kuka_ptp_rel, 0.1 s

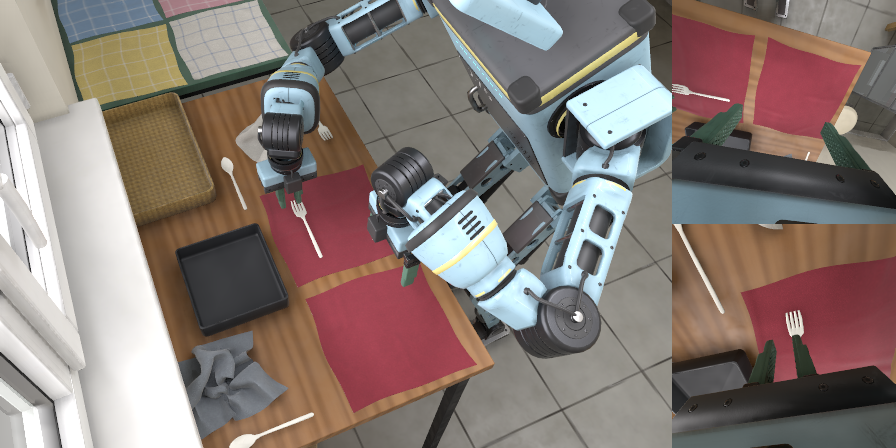R joints 91 14 -64 85 61 -104 152, 535 -57 59, 0 1 -100, -100 2 0, 24. L joints 103 47 -60 118 89 -111 69, 444 220 199, 0 0 -100, 0 100 0, 110. Torso joints 380. Base. Camera 769 722 1148, -23 -52 -83, -92 40 0

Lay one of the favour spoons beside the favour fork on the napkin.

R: PTP_REL {A1 0.19, A2 2.01, A3 0.88, A4 -0.79, A5 0.35, A6 0.29, A7 -2.91}
